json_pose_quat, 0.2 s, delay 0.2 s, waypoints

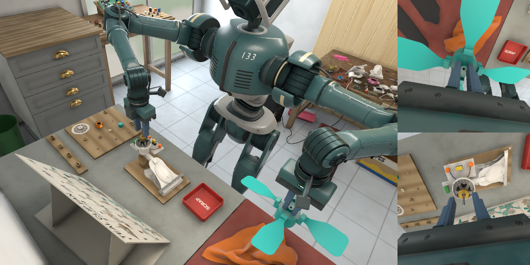R 425 -125 994, 0 1 -100, -1 100 1, 34. L 386 414 1076, 0 -1 -100, 2 -100 1, 13. Base. Camera 821 459 1615, -58 -47 -67, -68 73 7
{"right": {"position": [0.425, -0.125, 0.994], "rotation": [0.002, 0.007, -1.000, -0.003], "gripper": 0.034}, "left": {"position": [0.386, 0.414, 1.076], "rotation": [0.003, 1.000, 0.008, -0.003], "gripper": 0.013}, "base": [0.000, 0.000, 0.000]}

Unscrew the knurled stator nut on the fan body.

{"right": {"position": [0.425, -0.125, 0.970], "rotation": [0.001, 0.008, -1.000, -0.004]}, "left": {"position": [0.386, 0.415, 1.076], "rotation": [0.001, 1.000, 0.009, -0.003], "gripper": 0.000}, "base": [0.001, 0.001, 0.000]}
